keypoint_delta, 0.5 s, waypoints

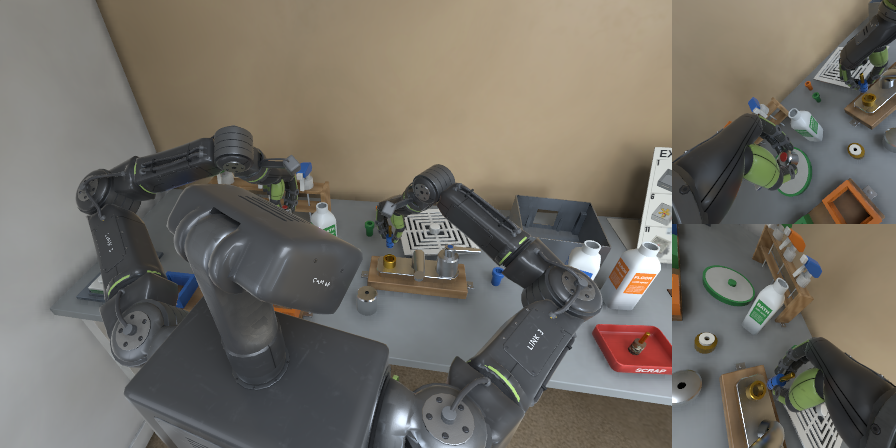R 106 578 685, 2 100 0, -56 1 83, 12, tips 15 32 124, 24 60 125, 6 59 125, -10 42 56, -22 42 51. L -140 463 658, 0 100 -1, -36 -1 -93, 18, tips 16 -27 125, 24 -60 125, 7 -60 125, -10 -43 56, -22 -41 51. Base. Camera 716, -3 61 79, 100 5 0

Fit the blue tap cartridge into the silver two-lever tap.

R502526487493499511504499489t501511497i499493498m500495498r500500500l501500500 L500500500506500514495500486t501482495i498509497m499507496r500500500l500500500 B500500500
